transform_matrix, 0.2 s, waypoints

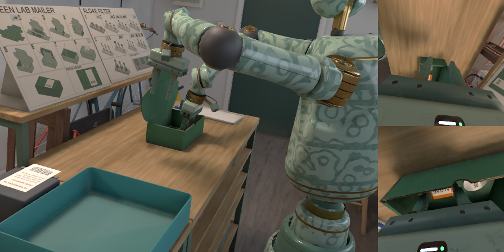R 529 -30 863, 19 0 -98, 1 100 0, 54. L 543 202 1049, 17 -1 -99, 99 -2 17, 41. Base. Camera 128 1212 1321, 28 -90 -32, -94 -33 11
right matrix: -0.981 0.012 0.191 0.529 0.012 1.000 0.000 -0.030 -0.191 0.002 -0.982 0.863; gripper: 0.054
left matrix: 0.024 0.985 0.168 0.543 1.000 -0.021 -0.014 0.202 -0.010 0.169 -0.986 1.049; gripper: 0.041
base: 0.000 0.000 0.000

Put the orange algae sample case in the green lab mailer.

right matrix: -0.981 0.011 0.192 0.529 0.011 1.000 0.000 -0.031 -0.192 0.002 -0.981 0.862; gripper: 0.063
left matrix: 0.010 0.985 0.171 0.542 1.000 -0.007 -0.018 0.202 -0.016 0.171 -0.985 1.049
